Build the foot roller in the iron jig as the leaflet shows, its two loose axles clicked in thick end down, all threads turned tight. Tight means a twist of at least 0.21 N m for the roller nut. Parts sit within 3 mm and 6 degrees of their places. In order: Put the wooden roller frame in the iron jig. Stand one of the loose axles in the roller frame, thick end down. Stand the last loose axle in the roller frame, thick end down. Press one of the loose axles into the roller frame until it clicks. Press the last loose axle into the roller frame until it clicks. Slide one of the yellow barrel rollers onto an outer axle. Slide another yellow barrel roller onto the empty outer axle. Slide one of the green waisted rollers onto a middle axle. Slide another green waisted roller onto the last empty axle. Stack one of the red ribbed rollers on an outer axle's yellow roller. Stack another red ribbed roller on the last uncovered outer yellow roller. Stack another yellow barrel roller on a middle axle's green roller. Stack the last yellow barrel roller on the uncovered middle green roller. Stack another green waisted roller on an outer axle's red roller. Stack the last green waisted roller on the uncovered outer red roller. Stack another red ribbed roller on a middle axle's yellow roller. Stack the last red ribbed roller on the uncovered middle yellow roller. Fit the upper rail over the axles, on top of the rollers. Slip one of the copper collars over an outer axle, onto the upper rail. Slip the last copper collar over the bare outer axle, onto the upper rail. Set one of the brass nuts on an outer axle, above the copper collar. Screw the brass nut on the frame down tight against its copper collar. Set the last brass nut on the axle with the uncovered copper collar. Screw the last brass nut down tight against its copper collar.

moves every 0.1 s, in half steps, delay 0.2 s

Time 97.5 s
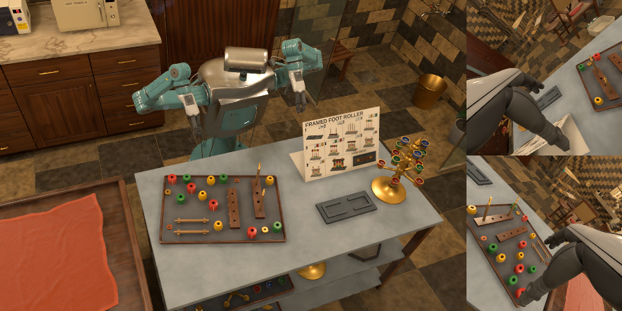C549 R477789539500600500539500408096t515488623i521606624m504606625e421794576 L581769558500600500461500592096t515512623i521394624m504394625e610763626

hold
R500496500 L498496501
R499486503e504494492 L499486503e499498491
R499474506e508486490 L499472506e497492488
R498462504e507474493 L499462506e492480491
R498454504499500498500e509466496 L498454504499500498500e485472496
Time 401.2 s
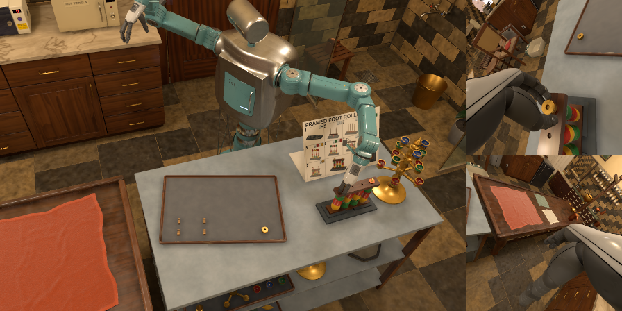C549 R410743628500600500435500424096t515488623i521606624m504606625e423752689 L639823490505599514528485595030t515476625i524431625m507431625e657767577

L502500499501396502500
L502500499498392501500e488498467
L503500501498390501500
L501498502500392500500
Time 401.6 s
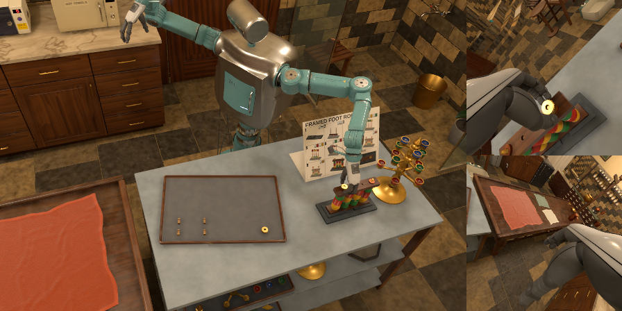C549 R410743628500600500435500424096t515488623i521606624m504606625e423752689 L639823490494599513455485588030t515476625i524431625m507431625e655763573

L502500503500392500500
L499502503500392500500
L499502503500392500500
L499500503502412499500
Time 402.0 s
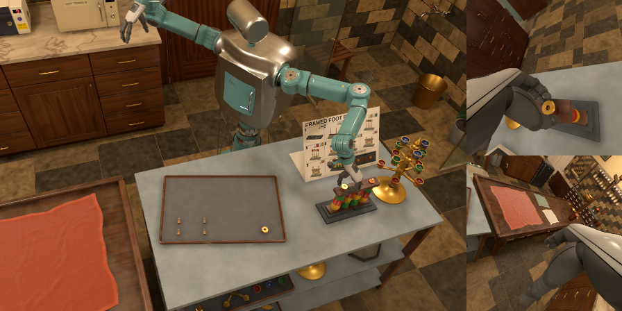C549 R410743628500600500435500424096t515488623i521606624m504606625e423752689 L640823490487599504405486529030t515476625i524431625m507431625e650766562

L498500501502454499500
L498500501500486500500
hold
hold
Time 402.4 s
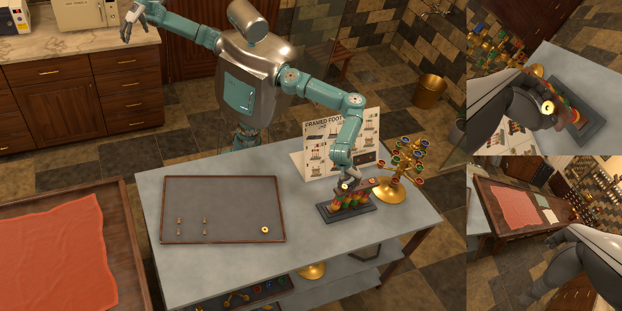C549 R410743628500600500435500424096t515488623i521606624m504606625e423752689 L639823490487599497403486480030t515476625i524431625m507431625e646769555

L502502499500502500500t500494500i499504500m500505500
hold
L501500502500502500500t500494500i500504500m500505500
L501500502500504500500t500499499i500504500m500501500
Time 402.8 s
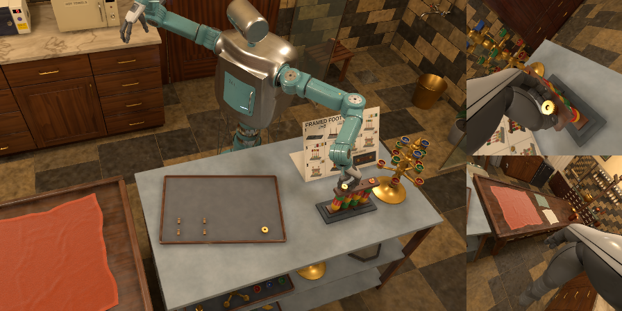C549 R410743628500600500435500424096t515488623i521606624m504606625e423752689 L639823490486599497403486480026t515474625i524432625m507433625e646769555

L502500499500508500500i500504500
L502500499500518500500t500494499i499500500m499502499
L500500500500554500500t501489498i500501500m499504499e520492530
L499500498500588500500t501485497i499502499m500505498
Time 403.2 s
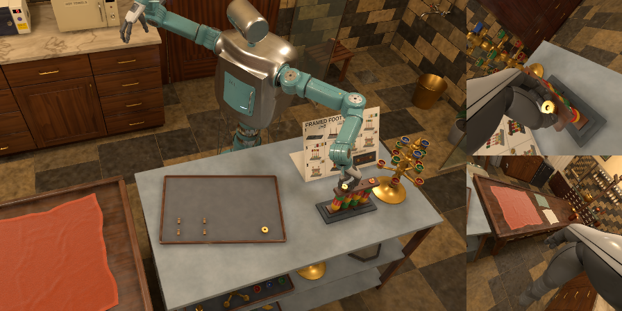C549 R410743628500600500435500424096t515488623i521606624m504606625e423752689 L640823490486599498402486485024t515475625i524436626m507435626e646769556

L501500497500606500500i500504498m500506498
L502500499500610500500t499487497
L501500497500610500500
L499500498500610500500i499504499
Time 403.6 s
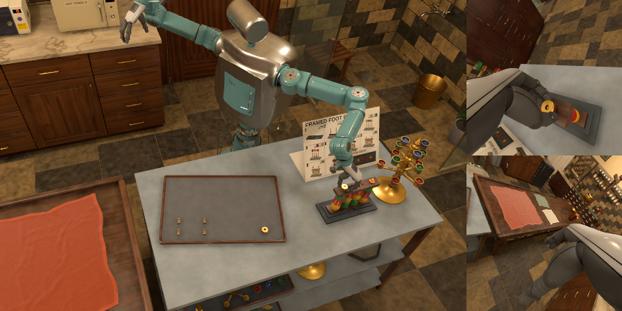C549 R410743628500600500435500424096t515488623i521606624m504606625e423752689 L639823490488599507412486546022t516472625i524435625m506435625e653764567

L499500498500608500500e517502544
L499500498499606503500
L499500498499602503500
L499500498498600501500
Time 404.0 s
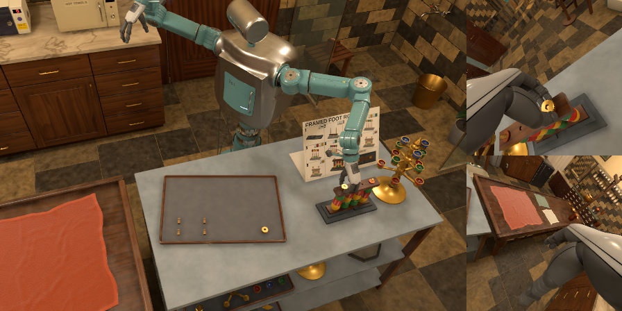C549 R410743628500600500435500424096t515488623i521606624m504606625e423753689 L639823490498599514481485597021t516471625i524435625m506435625e656764576

L497500499500602500500t497488497
L497502499500604500500
L498502501500606500500
L498500501500608500500
